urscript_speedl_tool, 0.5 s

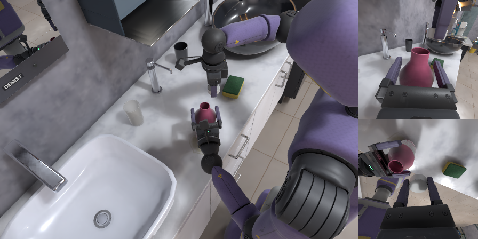R 46 597 555, 0 100 0, 0 0 100, 38. L 16 661 515, -5 -15 99, 100 0 5, 68. Camera 798, -8 80 59, 99 10 0

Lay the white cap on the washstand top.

speedl(in_tool([-0.052, 0.077, 0.174, 0.00, 0.00, 0.27]), a=5) # right
rq_move(137) # right
speedl(in_tool([0.030, -0.009, -0.096, 0.04, -0.22, -0.02]), a=5) # left
rq_move(0) # left
